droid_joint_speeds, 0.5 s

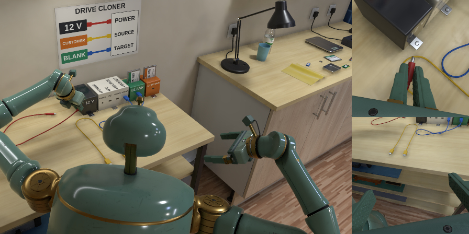R joints 95 113 -28 136 -42 70 -54, 359 -242 223, 41 76 -50, 91 -41 11, 110. L joints 128 61 -88 101 -119 88 -2, 659 307 82, 52 -15 -84, -30 -96 -1, 9. Torso joints 109. Base. Camera -540 -116 938, 82 1 -57, 10 -99 12

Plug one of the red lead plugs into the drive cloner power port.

[0.00, 0.00, 0.01, 0.00, 0.00, 0.01, 0.00, 0.00, 0.13, -0.39, -0.19, -0.05, -0.42, 0.26, 0.91, 1.00, -0.002, 0.000, 0.000, 0.000]
